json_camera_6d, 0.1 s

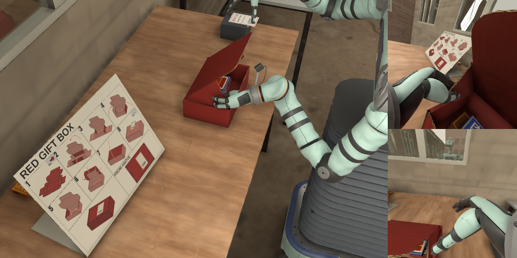R 165 -394 1467, -39 90 18, -81 -43 40, 81, tips 13 -11 103, 18 89 104, 3 90 105. L 76 -102 1374, -71 -12 69, 63 -56 54, 0, tips 13 -35 104, 18 -47 105, 4 -46 104. Base. Camera 1033, 0 -70 -72
{"right": {"position": [0.165, -0.394, 1.467], "rotation": [-0.439, -0.008, -0.898, -0.808, -0.435, 0.398], "gripper": 0.081, "thumb": [0.013, -0.011, 0.103], "index": [0.018, 0.089, 0.104], "middle": [0.003, 0.090, 0.105]}, "left": {"position": [0.076, -0.102, 1.374], "rotation": [-0.322, -0.820, -0.474, 0.627, -0.560, 0.542], "gripper": 0.000, "thumb": [0.013, -0.035, 0.104], "index": [0.018, -0.047, 0.105], "middle": [0.004, -0.046, 0.104]}, "base": [0.000, 0.000, 0.000]}

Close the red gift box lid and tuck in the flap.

{"right": {"position": [0.147, -0.386, 1.444], "rotation": [-0.399, 0.062, -0.915, -0.861, -0.369, 0.350], "gripper": 0.081, "thumb": [0.013, -0.011, 0.103], "index": [0.018, 0.089, 0.104], "middle": [0.003, 0.090, 0.105]}, "left": {"position": [0.076, -0.102, 1.377], "rotation": [-0.326, -0.822, -0.467, 0.634, -0.557, 0.537], "gripper": 0.000, "thumb": [0.013, -0.050, 0.098], "index": [0.017, -0.036, 0.102], "middle": [0.003, -0.043, 0.102]}, "base": [0.000, 0.000, 0.000]}
